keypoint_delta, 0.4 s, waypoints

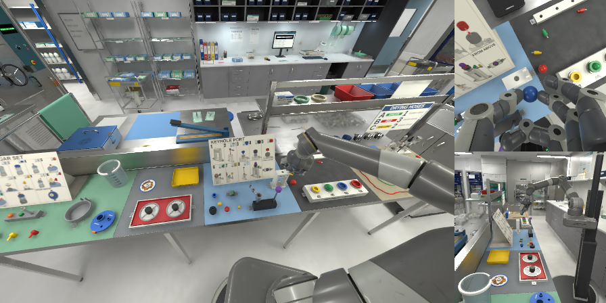R 350 617 528, 14 94 32, 92 0 -38, 23, tips 0 -24 177, 30 32 178, 0 22 179, -30 -25 119. Base. Camera 838, 0 68 73, 100 0 0

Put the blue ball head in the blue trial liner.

R649500498523499499494499505t500511497i500500500m500485495r500500500 B500500500
